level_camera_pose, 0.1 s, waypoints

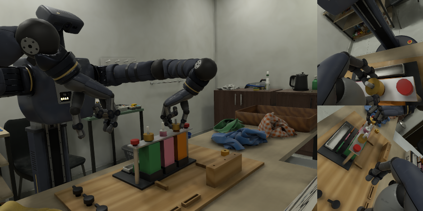R -153 124 521, 0 100 -1, 73 0 69, 50, tips 15 14 124, 23 79 126, 6 79 125, -10 41 66, -21 39 59. L 53 189 808, -2 100 5, 95 3 -32, 22, tips 14 -27 124, 26 -66 125, 5 -64 125, -10 -44 56, -22 -42 51. Base. Camera 1153, -1 14 99, 100 5 0
R462531380500600499573500569050t500500500i500500500m500500500r500500500l500500500 L513547452498600505595503468022t500500500i500500500m500500500r500500500l500500500 B500500500

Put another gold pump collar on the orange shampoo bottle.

R461531380500600499573501568051t499499500r500500499 L514547452499600505595503469009t505470488i496518493m501512495
